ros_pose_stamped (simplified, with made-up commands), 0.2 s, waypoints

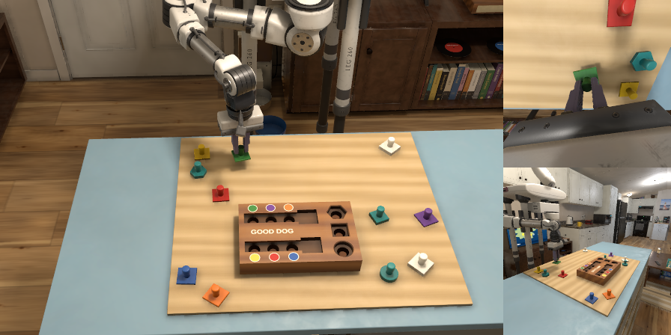R 493 -189 77, -1 0 -100, 24 -97 0, 17. Base. Camera 1590 -194 1093, -71 2 -71, 3 100 0
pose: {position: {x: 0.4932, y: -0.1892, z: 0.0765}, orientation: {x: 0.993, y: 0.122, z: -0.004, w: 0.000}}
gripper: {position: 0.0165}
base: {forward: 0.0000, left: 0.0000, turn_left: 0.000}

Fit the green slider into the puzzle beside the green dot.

pose: {position: {x: 0.5208, y: -0.1701, z: 0.0875}, orientation: {x: 0.980, y: 0.199, z: -0.004, w: 0.001}}
gripper: {position: 0.0069}
base: {forward: 0.0000, left: -0.0001, turn_left: 0.000}
